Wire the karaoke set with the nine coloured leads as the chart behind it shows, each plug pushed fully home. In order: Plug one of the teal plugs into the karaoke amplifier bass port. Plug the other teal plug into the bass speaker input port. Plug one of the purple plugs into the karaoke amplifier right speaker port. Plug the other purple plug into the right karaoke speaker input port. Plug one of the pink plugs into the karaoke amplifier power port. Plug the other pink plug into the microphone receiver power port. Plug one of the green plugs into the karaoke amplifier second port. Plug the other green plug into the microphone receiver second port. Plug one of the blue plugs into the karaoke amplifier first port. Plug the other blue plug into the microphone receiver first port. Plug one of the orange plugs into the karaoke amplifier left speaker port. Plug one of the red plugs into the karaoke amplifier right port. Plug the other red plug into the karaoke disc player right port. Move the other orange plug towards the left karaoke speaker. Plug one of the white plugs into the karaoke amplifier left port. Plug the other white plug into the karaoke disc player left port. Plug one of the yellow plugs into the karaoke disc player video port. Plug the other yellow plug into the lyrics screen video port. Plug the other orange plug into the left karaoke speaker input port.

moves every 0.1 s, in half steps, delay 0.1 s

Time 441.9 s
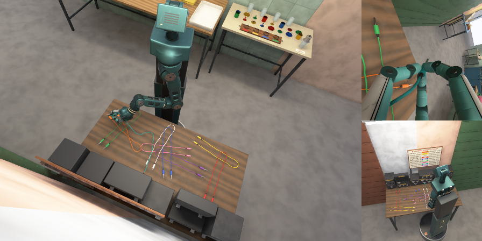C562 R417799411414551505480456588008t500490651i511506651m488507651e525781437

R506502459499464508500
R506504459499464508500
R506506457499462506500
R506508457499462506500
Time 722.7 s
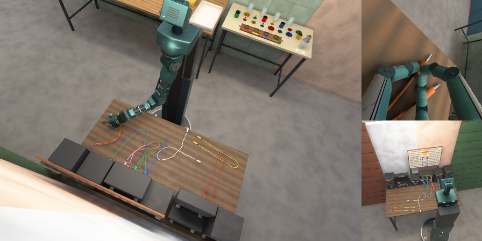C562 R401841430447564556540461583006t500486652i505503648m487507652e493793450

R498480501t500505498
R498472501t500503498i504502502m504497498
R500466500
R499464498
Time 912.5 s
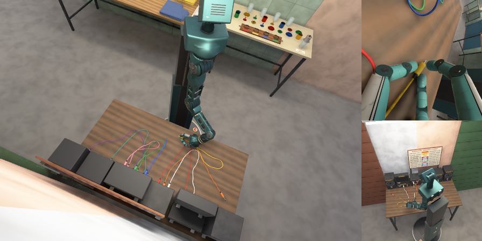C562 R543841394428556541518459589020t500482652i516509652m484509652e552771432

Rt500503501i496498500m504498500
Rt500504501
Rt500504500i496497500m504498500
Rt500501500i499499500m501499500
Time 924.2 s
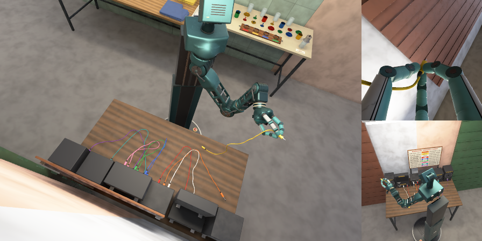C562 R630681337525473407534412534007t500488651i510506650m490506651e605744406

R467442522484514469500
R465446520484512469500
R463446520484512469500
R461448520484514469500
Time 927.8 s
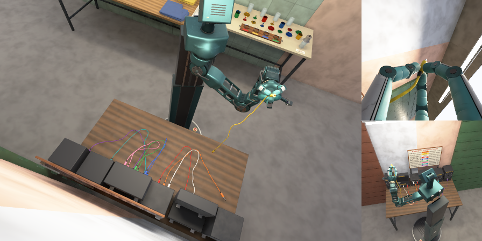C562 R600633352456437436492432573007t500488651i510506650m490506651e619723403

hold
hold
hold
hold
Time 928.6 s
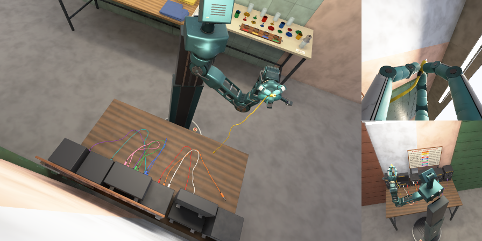C562 R600633352456437436492432573007t500488651i510506650m490506651e619723403

hold
hold
hold
hold
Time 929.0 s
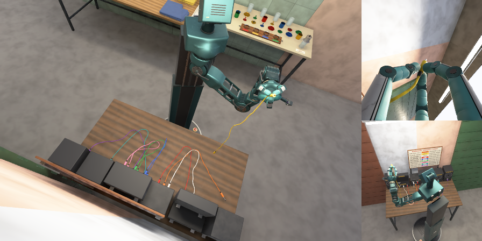C562 R600633352456437436492432573007t500488651i510506650m490506651e619723403

hold
hold
hold
R500498500
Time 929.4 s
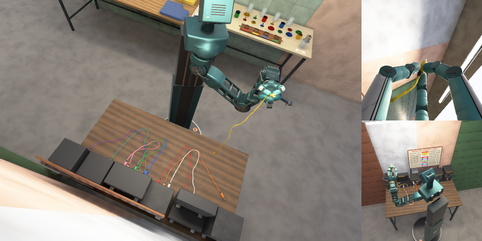C562 R600633352456437436492432573007t500488651i510506650m490506651e619723403

hold
Re504500498
hold
Re508500496
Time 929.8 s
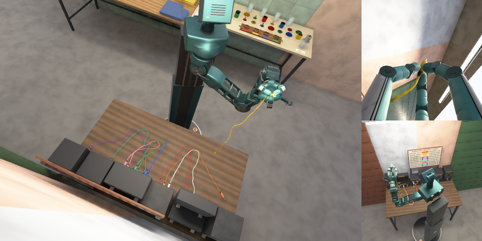C562 R600633352456437436492432573007t500488651i510506650m490506651e620723403

Re510500495
Re512500495
Re512498495
R500498500e512498495
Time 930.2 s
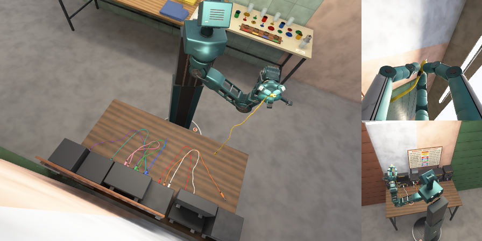C562 R600633352456437436492432573007t500488651i510506650m490506651e622723402

Re512498495
Re510500495
Re510500495
Re510500495
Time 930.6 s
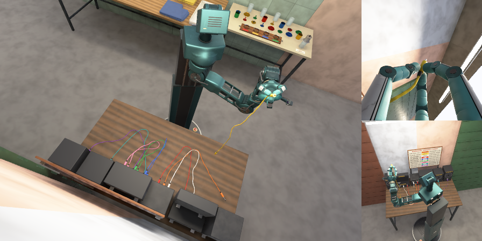C562 R600633352456437436492432573007t500488651i510506650m490506651e624723401

Re508500494
Re508498496
Re506500496
Re506500496
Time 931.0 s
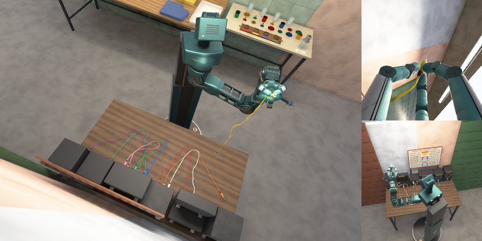C562 R600632352456437436492432573007t500488651i510506650m490506651e626723400

Re504500496
Re504500498
Re502500498
Re502502500
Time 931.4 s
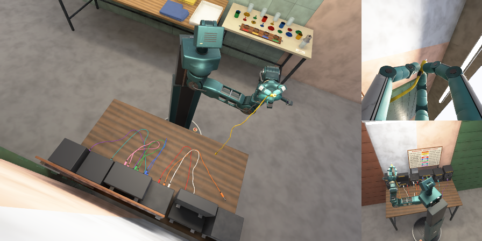C562 R600633352456437436492432573007t500488651i510506650m490506651e627723400

Re500502498
hold
hold
hold
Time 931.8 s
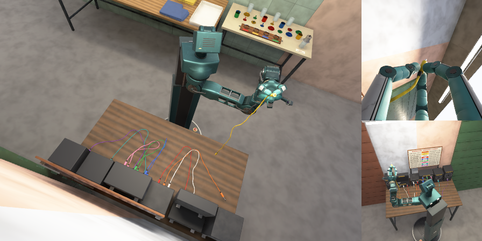C562 R600632352456437436492432573007t500488651i510506650m490506651e627723400

hold
R500502500e500504498
Re498502500
Re498500500
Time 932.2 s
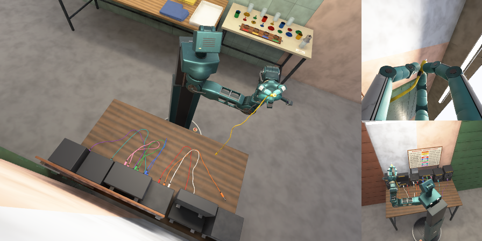C562 R600633352456437436492432573007t500488651i510506650m490506651e627723400

Re500502502
hold
hold
hold
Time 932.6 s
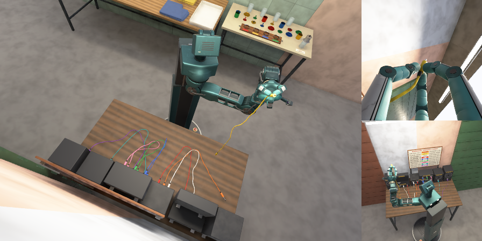C562 R600633352456437436492432573007t500488651i510506650m490506651e627723400

hold
hold
R511508481496496500500
R526518461490492499500
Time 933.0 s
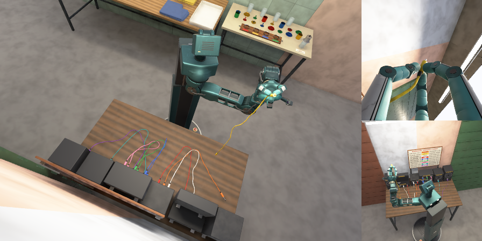C562 R600633351456436436491433573007t500488651i510506650m490506651e627723400

R537526442484490497500
R546532430482486497500
R548534426482484499500
R548536428480484499500t500517491i481489487m521488486
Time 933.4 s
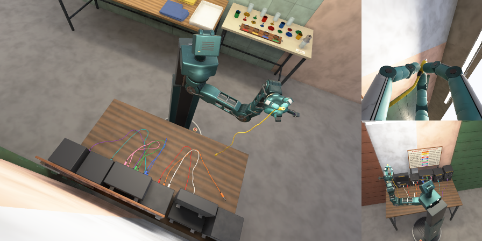C562 R610639337461429441483443580007t500488651i510506650m490506651e622735390

R546540432480484497500t500515492i482490488m519489487
R541546442484484495500
R523554481490484493500t500514492i483491489m518490488
R503556526497486490500
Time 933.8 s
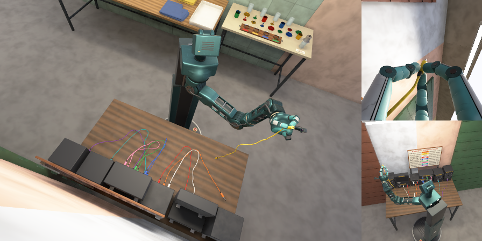C562 R618647325464424446473453584007t500488651i510506650m490506651e617744385

R487552559499486486500
R480548575497484482500t500515492i482490488m520489487
R478548579495484482500t500517490i480488486m522487484
R478550575495486484500t500520488i477487483m524486481
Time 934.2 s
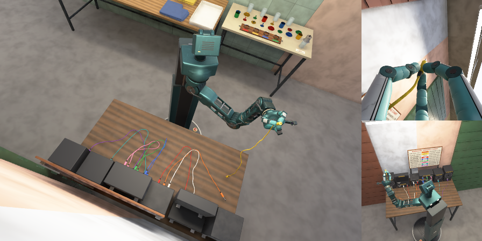C562 R615659338463427443458459581007t500488651i510506650m490506651e617757392

R480554569497494488500i476486482m526485480
R480560565498502494500
R485566559502512502500
R485572553504522508500
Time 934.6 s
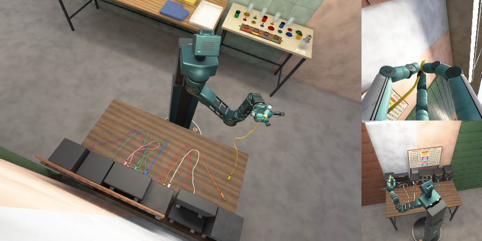C562 R611671353460428443453463580006t500488651i509505650m490505651e617770403

R485576551503524510500
R487576551503524512500
R487574551503526512500
R487574551503526512500
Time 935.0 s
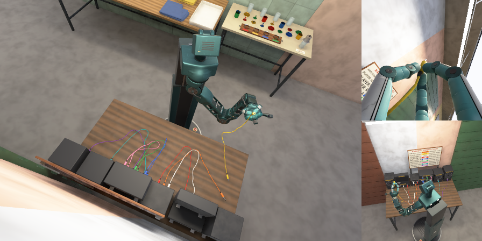C562 R608690366457426449473456586006t500488651i509505650m490505651e608788417

R487576551501524510500
R488576545501522510500
R491580526504514508500
R494586504506504502500
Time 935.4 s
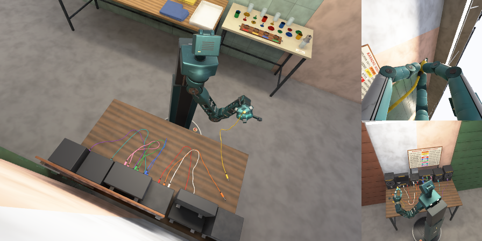C562 R606704375456423453488454588006t500488651i509505650m491505651e599797424

R497588486510496501500
R499588478512492501500
R499588474514490501500t500518489i479488485m523487483
R499586476514490501500t500514492i484491489m518490488
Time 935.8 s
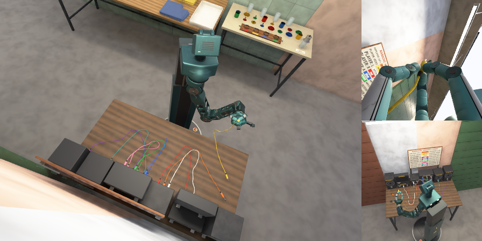C562 R605723371459426446486447584006t500488651i509505650m490505651e585806427

R499586476514490501500t500515492i483490489m519489487
R499588474514490501500t500514492i484491489m518490488
R497588474514490501500
R497586476512488503500t500515492i482490488m519489487
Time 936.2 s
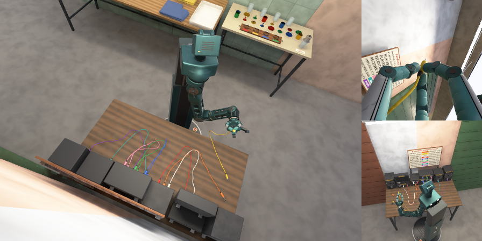C562 R605745365465432435480438576006t500488651i510505650m490506651e570811430

R499580478512490503500
R499576478512492501500t500514492i484491489m518490488
R495580474514496495500
R490586465517498491500
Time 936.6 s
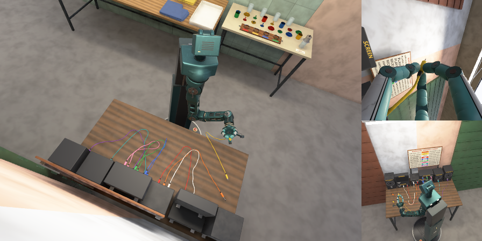C562 R605760360469437428476432570006t500488651i509505650m490506651e562813432

R483584451521500485500t500515492i482490488m519489487
R477578441527500479500
R477572437529500476500t500518490i480489486m522487485
R477566435529500476500t500520488i477487483m524486482
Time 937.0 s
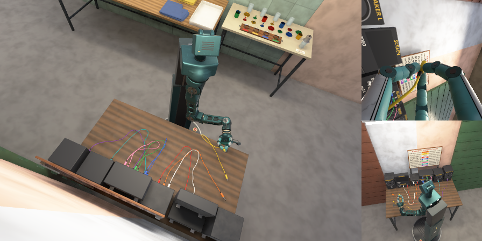C562 R600781347461457418465425556006t500488651i509505650m490506651e559813431

R477564435527500475500t500521488i476487482m525485481
R475564435527500473500
R476562433525498473500
R474564430524498471500
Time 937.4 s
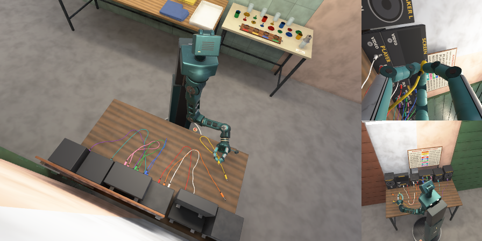C562 R595795332455482412450424541006t500488651i509505650m490506651e561813427

R474564430524500471500
R474564428522500471500
R474564426520498471500
R472566428520498469500
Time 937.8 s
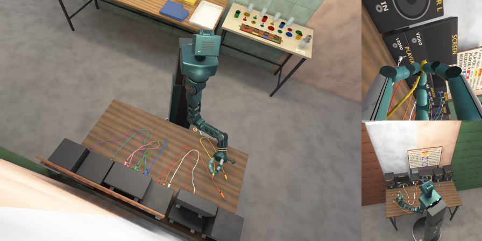C562 R590808319454503411436429531006t500488651i509505650m490506651e562812423

R472564426518500469500
R470564426516500471500
R470562424513498473500
R470560424511498475500
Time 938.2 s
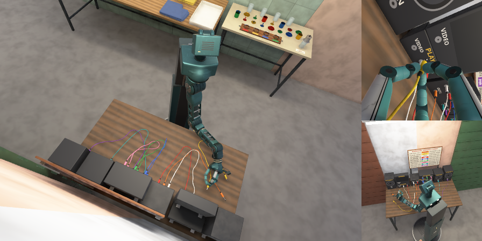C562 R583823303456524413422442523006t500488651i509505650m490506651e562810415

R474550430509498478500
R477540441507498484500
R480526453505500490500
R486514465
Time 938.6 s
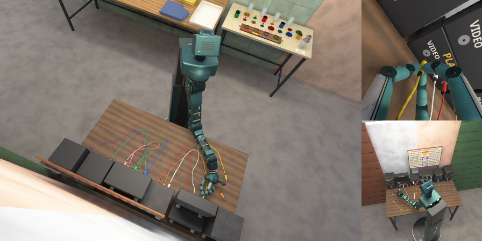C562 R578834288461535415414452520006t500488651i509505650m490506651e562807404

R493506482500498498500t500518489i479488485m523487483
Rt500514492i484491489m518490488
hold
hold
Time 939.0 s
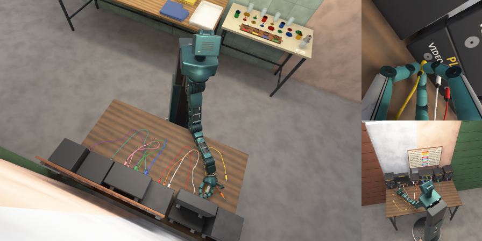C562 R577835285462536415414454519006t500488651i509505650m490506651e562805400

hold
R498500496496498502500
R494500492492496504500
R494500494492498504500
R496498494
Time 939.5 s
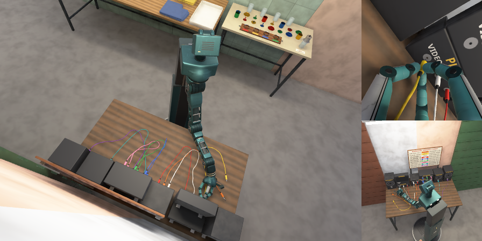C562 R576835284463533413414453519006t500488651i509505650m490506651e561805400

R496500494
R496500492
R496500492
R496498492
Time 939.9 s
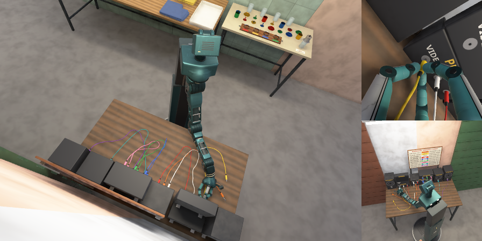C562 R575835283462531413414453520006t500488651i509505650m490506651e561805399

Rt500515491i482490488m519489486
Rt500517490i480489486m522487484
Rt500520488i477488483m524486481
Ri476487482m525485481
Ri476487482
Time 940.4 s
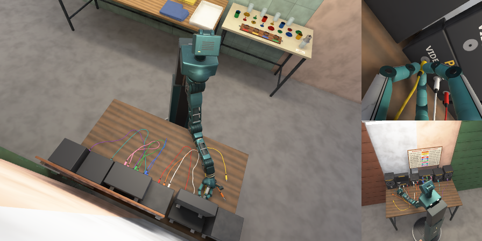C562 R575835282462531413414453520006t500488651i509505650m491505651e561804399

R498500496
R496500494
R495500490
R495500488
R495500488
R493500488
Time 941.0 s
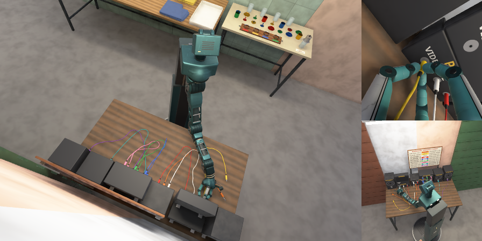C562 R575835281462531413414453520006t500488651i509505650m491505651e561804398

R493500486
R493500484
R491500479
R491500477
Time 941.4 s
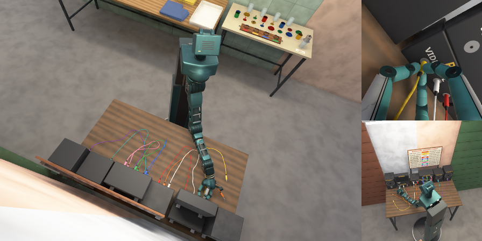C562 R574835280463531413414453520006t500488651i509505650m490506651e561803397

R491500479
R493498484
R493498484500500500500
hold
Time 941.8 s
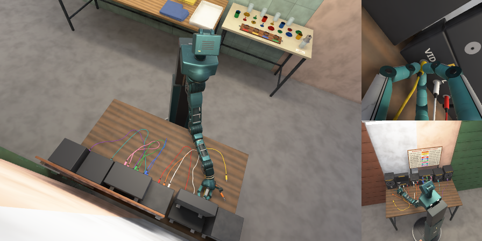C562 R574835279463531413414453520006t500488651i509505650m490506651e561803396

hold
R496498494t500514493i484491490m517490489
R500498500t500503499i496498498m505497498
R500498500t500499500i501500500m499500500
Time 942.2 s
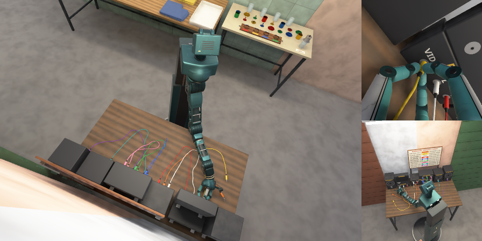C562 R574835280463531413414453520006t500488651i509505650m490506651e561803396

R500496502t500499500
R502488506t500499499i501501499m499501499
R507480514t500498499i502501499m499501499
R515466529t500497499i503502500m498501499
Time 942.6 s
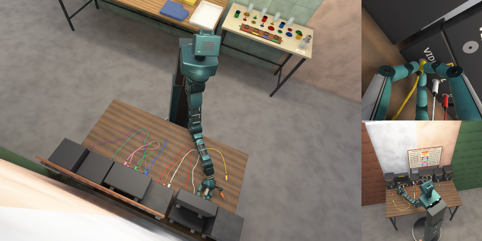C562 R574834280462531413414453520011t500485652i510506650m488507652e561804397

R520456541t500500499i501500500m500500499
R533456558502496498500t500499501i502501502m498501501
R546466573506492498500i503501502m498501501
R558480577508490498500t500498501i503502502m497501502
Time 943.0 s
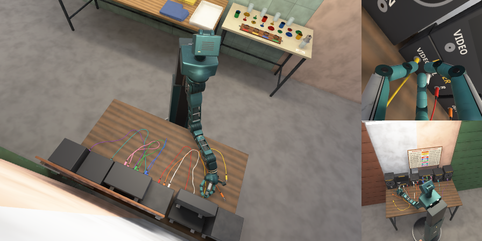C562 R579825289464532412413453518015t500483651i513507650m487508651e561807404

R566492578510488497500
R570502576512486497500
R572508574514484497500
R574510572514484497500
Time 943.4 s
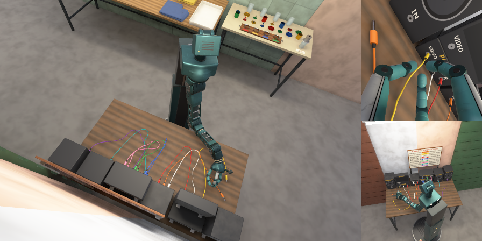C562 R593823306473539412411454507020t500481652i515509652m484509652e562810414

R574514570514484497500
R574518568514482497500
R570522568514482497500
R561524559512486499500
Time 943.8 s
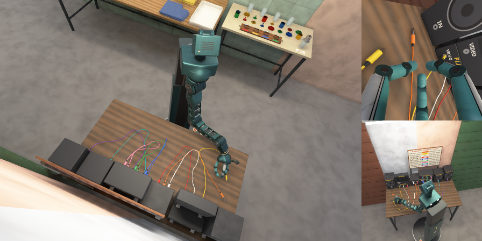C562 R611827323487550414411457489020t500481652i515509652m484509652e563811420

R552526547510488499500
R536528532508492498500
R521526519506494498500
R510516509
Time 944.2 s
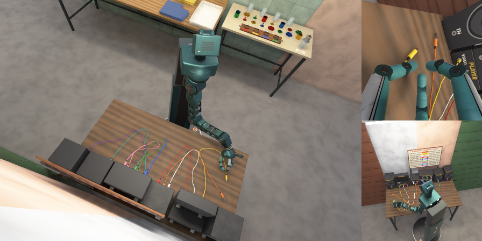C562 R620832332493555417411458480020t500481652i515509652m484509652e564811421

hold
hold
hold
R503500484
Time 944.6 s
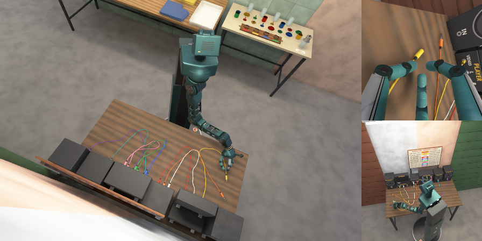C562 R622834333494556418411459478020t500481652i515509652m484509652e564811422

R506502466498500502500
R506504458498498502500
R506508462
R504512468
